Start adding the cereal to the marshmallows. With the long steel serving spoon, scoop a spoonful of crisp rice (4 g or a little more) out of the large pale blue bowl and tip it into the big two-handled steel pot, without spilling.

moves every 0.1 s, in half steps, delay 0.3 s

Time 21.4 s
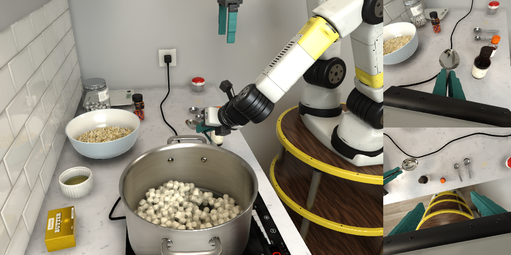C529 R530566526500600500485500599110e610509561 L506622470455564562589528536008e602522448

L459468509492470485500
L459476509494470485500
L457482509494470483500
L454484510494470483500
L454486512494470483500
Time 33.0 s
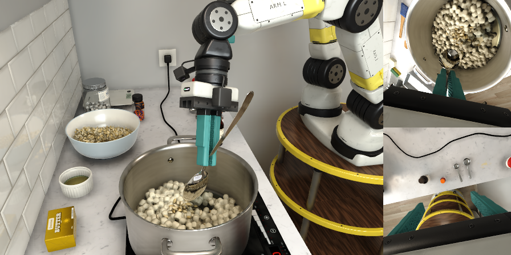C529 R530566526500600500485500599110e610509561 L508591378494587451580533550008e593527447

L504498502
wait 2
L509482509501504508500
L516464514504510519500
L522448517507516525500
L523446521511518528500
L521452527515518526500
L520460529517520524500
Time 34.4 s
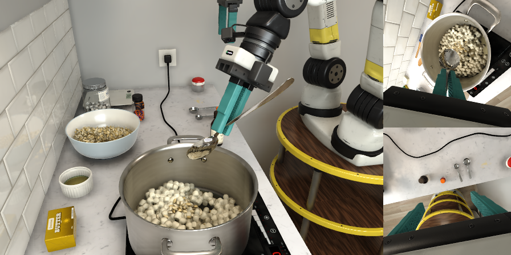C529 R530566526500600500485500599110e610509561 L515577387458586470576551540008e621514450

L513518588521518513500
L510518592519516509500
L510518592519514507500
L508518594519514507500
L508520594517516506500
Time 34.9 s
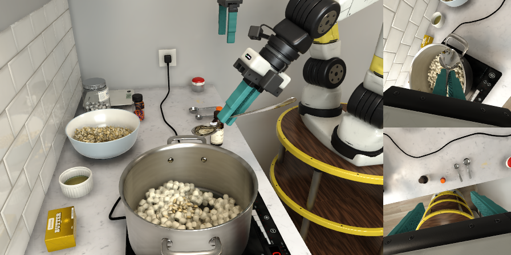C529 R530566526500600500485500599110e610509561 L518582407441581496574556537008e633510455

L508520594518516504500
L506522594518514504500
L506522594518514504500
L506524596518514502500
L504528593518516502500
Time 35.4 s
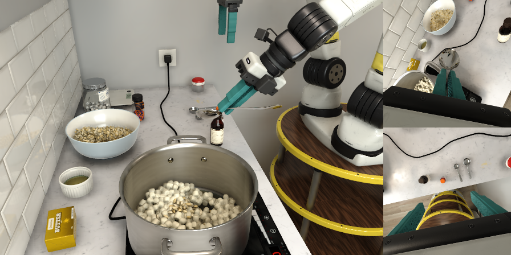C529 R530566526500600500485500599110e610509561 L520587433438576518576554536008e638509459

L502532591520518503500
L501536589522518501500
L497542582524520499500
L493550558524524499500e432524447
L490560529525524497500
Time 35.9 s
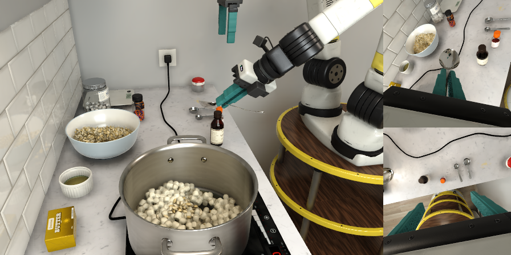C529 R530566526500600500485500599110e610509561 L520595458440570539580550534008e636509459

L487574506525522497500
L486590498523522497500
L489598495519518496500
L490598497515514496500
L496586499508508497500
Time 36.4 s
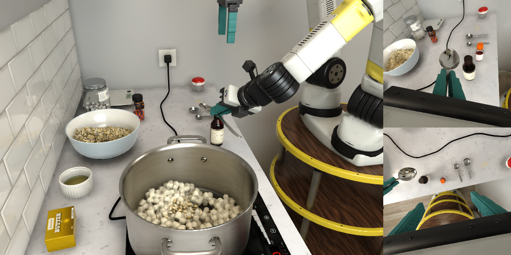C529 R530566526500600500485500599110e610509561 L518612472453559566587541526008e617517444

L500572500504504499500
L502558500
L502548502
L502540502
L502530500
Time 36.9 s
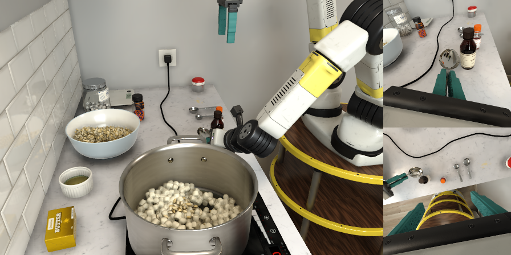C529 R530566526500600500485500599110e610509562 L515637471463551578591535521008e598535427

L502516500
hold
hold
hold
L502498502500500500514
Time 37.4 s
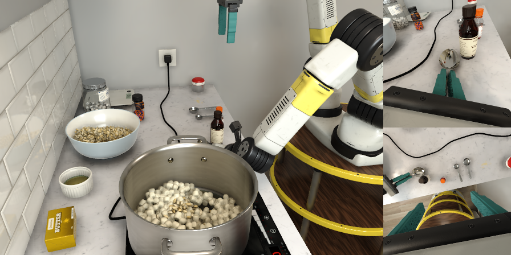C529 R530566526500600500485500599110e610509561 L515647471463551578591535520008e593542424

hold
hold
hold
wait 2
L504490501
L512474504
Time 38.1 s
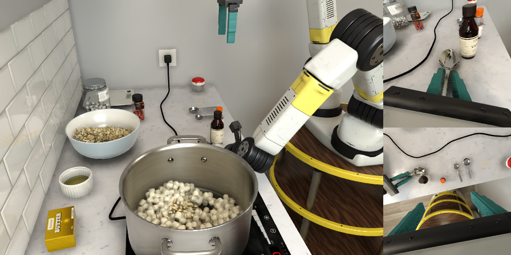C529 R530566526500600500485500599110e610509561 L515647471463551578591535520022e593541424

L518456504500500500514
L520444505
L522434505500500500529
L524420505
L522414505500502500540
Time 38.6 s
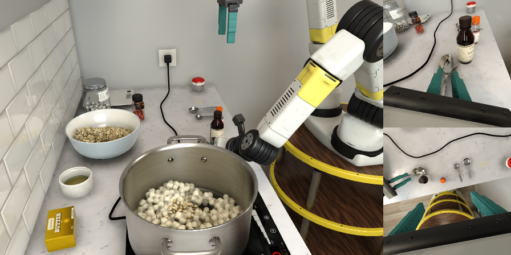C529 R530566526500600500485500599110e610509561 L517640471463551578591535521022e596537426

L520416505500502500520
L516430504500500500516
L512450504
L506470503
hold
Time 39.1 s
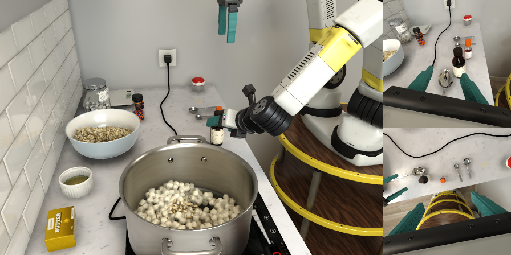C529 R530566526500600500485500599110e610509561 L523618472463552577591535520076e609524435

L502496500
hold
hold
hold
hold
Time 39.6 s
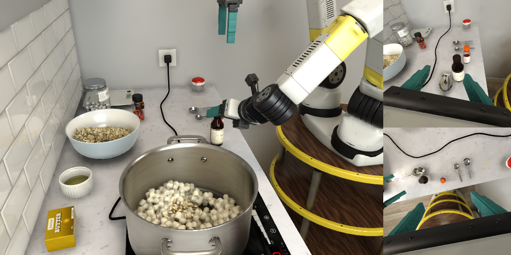C529 R530566526500600500485500599110e610509561 L524613472463552577592535520080e613521439

hold
hold
hold
hold
hold
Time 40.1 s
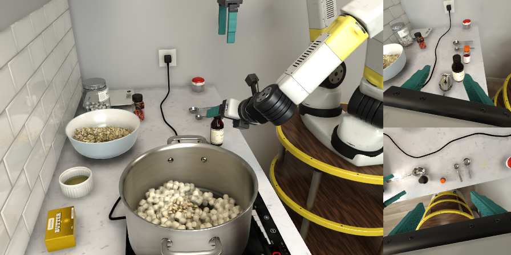C529 R530566526500600500485500599110e610509561 L524613472463551577592535520080e613521439

hold
hold
hold
hold
hold
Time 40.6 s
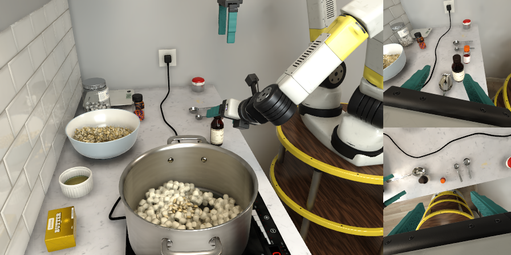C529 R530566526500600500485500599110e610509561 L524613472463551577592535520080e613521439

done
